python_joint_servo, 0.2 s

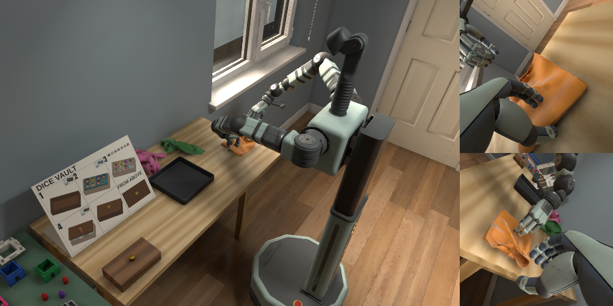R joints 115 40 14 89 -22 -31 -89, 521 -226 94, 5 19 -98, 35 92 19, 31, tips 13 17 104, 18 61 105, 3 61 105, -10 61 102. L joints 88 -1 40 51 0 -43 -98, 540 -52 17, -1 -6 -100, 16 99 -6, 40, tips 13 -13 104, 20 -65 105, 5 -66 105, -8 -34 55. Torso joints 735. Base. Camera -263 1276 1194, 41 -67 -62, -82 -57 8
right.servo_j([2.012, 0.705, 0.237, 1.546, -0.378, -0.544, -1.555])
right.gripper.move(0.031)
right.move_thumb(0.013, 0.017, 0.104)
right.move_index(0.018, 0.061, 0.105)
right.move_middle(0.003, 0.061, 0.105)
right.move_ring(-0.010, 0.061, 0.102)
left.servo_j([1.540, -0.013, 0.695, 0.888, -0.006, -0.751, -1.703])
left.gripper.move(0.040)
left.move_thumb(0.013, -0.013, 0.104)
left.move_index(0.020, -0.065, 0.105)
left.move_middle(0.005, -0.066, 0.105)
left.move_ring(-0.008, -0.034, 0.055)
torso.move(0.735)
base.move(0.000, 0.000, 0.000)

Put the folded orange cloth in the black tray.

right.move_middle(0.003, 0.062, 0.105)
left.servo_j([1.533, -0.016, 0.694, 0.877, -0.007, -0.754, -1.704])
left.move_index(0.020, -0.066, 0.105)
left.move_ring(-0.008, -0.034, 0.056)
